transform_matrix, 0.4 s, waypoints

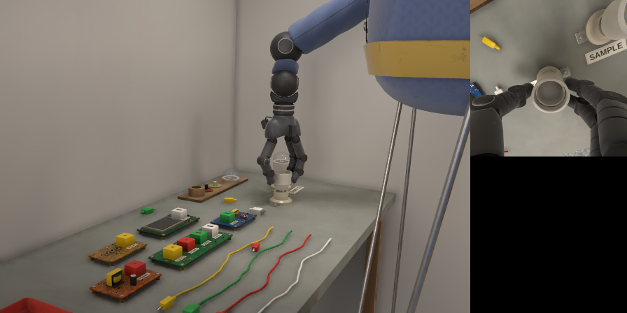R 446 -738 78, 0 0 -100, -59 -80 0, 49, tips 0 -36 176, 15 36 178, -15 36 178. Base. Camera 136 570 408, 32 -93 -20, -94 -33 2
matrix: 0.804 -0.594 0.003 0.446 -0.594 -0.804 -0.003 -0.738 0.004 0.000 -1.000 0.078; gripper: 0.049; thumb: 0.000 -0.036 0.176; index: 0.015 0.036 0.178; middle: -0.015 0.036 0.178
base: 0.000 0.000 0.000

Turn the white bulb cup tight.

matrix: 0.801 -0.599 0.006 0.444 -0.599 -0.801 -0.002 -0.737 0.006 -0.002 -1.000 0.077; gripper: 0.031; thumb: 0.000 -0.021 0.173; index: 0.015 0.023 0.176; middle: -0.015 0.023 0.176
base: 0.000 0.000 0.001
